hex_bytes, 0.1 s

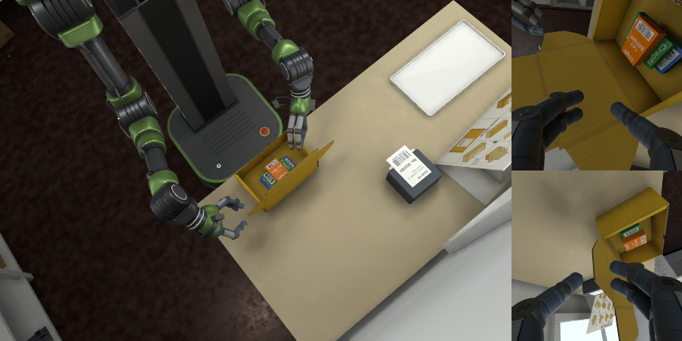R -235 1320 302, 56 77 30, -30 -15 94, 32, tips 0 -25 146, 12 24 147, -12 24 147. L -65 1349 522, -12 46 -88, 24 87 42, 32, tips 0 25 146, 12 -24 147, -12 -24 147. Base. Camera 2334, -13 94 31, 99 14 0

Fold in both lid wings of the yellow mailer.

7FC8017F97F77FD807BF08008008008008008008008008007978357A97FE8B1997BE1800800800800800800800800800800800800
